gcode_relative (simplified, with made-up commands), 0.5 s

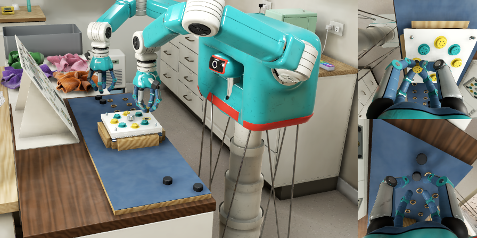R 441 -340 76, -1 0 -100, -91 42 1, 34, tips 0 -24 123, 24 0 123, 0 24 123, -24 0 123. L 382 -10 112, -1 0 -100, 74 67 -1, 15, tips 0 14 122, 14 0 122, 0 -14 122, -14 0 122. Base. Camera 847 1300 656, -37 -84 -39, -92 39 3

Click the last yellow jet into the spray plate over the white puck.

T2 G91 G1 X-1.4 Y-6.7 Z-1.0 A0.0 B0.0 C0.0 S0.0
